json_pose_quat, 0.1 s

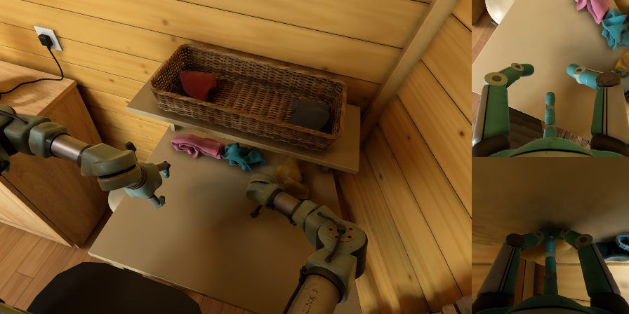R 667 -223 20, 53 -22 -82, 70 65 29, 6, tips 0 -11 146, 10 6 147, -9 6 147. L 467 115 190, 43 0 -91, 85 -34 40, 60, tips 0 38 146, 33 -19 147, -33 -19 147. Base. Camera 118 -174 874, 60 13 -79, 29 -95 7
{"right": {"position": [0.667, -0.223, 0.020], "rotation": [0.301, 0.418, 0.857, 0.021], "gripper": 0.006, "thumb": [0.000, -0.011, 0.146], "index": [0.010, 0.006, 0.147], "middle": [-0.009, 0.006, 0.147]}, "left": {"position": [0.467, 0.115, 0.190], "rotation": [0.125, 0.800, 0.559, 0.178], "gripper": 0.060, "thumb": [0.000, 0.038, 0.146], "index": [0.033, -0.019, 0.147], "middle": [-0.033, -0.019, 0.147]}, "base": [0.000, 0.000, 0.000]}

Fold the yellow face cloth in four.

{"right": {"gripper": 0.000, "thumb": [0.000, -0.007, 0.147], "index": [0.005, 0.003, 0.147], "middle": [-0.004, 0.003, 0.147]}, "left": {"position": [0.467, 0.115, 0.189], "thumb": [0.000, 0.038, 0.147]}}
